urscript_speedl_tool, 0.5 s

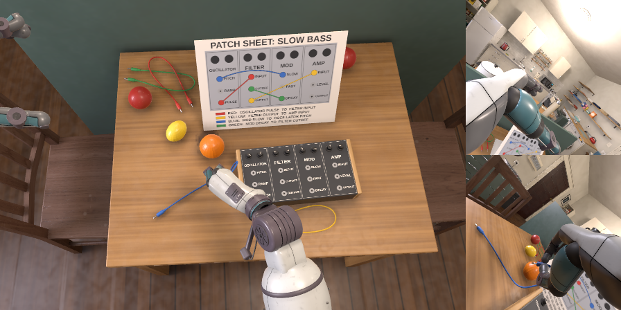R -26 1003 309, -8 85 52, -77 -39 51, 0, tips 25 44 134, 27 67 136, 9 56 79. L -279 453 287, 93 16 34, 33 13 -94, 119, tips 21 13 152, 30 -130 154, 6 -130 154. Base. Camera 1154, 0 94 35, 100 0 0

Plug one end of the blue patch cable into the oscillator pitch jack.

speedl(in_tool([-0.095, -0.047, 0.023, -0.03, -0.34, -0.62]), a=5) # right
rq_move(255) # right
set_thumb([0.000, 0.000, 0.000]) # right
set_index([0.000, 0.000, 0.000]) # right
set_middle([0.000, 0.000, 0.000]) # right
speedl(in_tool([0.000, 0.000, 0.000, 0.00, 0.00, 0.00]), a=5) # left
rq_move(0) # left
set_thumb([0.000, 0.000, 0.000]) # left
set_index([0.000, 0.000, 0.000]) # left
set_middle([0.000, 0.000, 0.000]) # left
set_base([0.000, 0.000, 0.000])
